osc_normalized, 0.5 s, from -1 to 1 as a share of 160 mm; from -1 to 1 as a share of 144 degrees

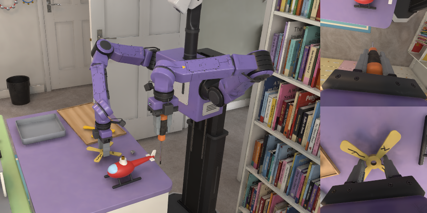R 484 -51 39, 0 0 -100, 13 99 0, 49. L 444 321 320, -1 0 -100, -98 17 1, 30. Base. Camera 1111 1177 939, -55 -71 -44, -81 59 4

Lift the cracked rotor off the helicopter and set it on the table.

[0.002, 0.002, -0.077, 0.000, 0.000, 0.000, 0.17, 0.000, 0.000, 0.000, 0.000, 0.000, 0.000, 0.57, 0.000, 0.000, 0.000]
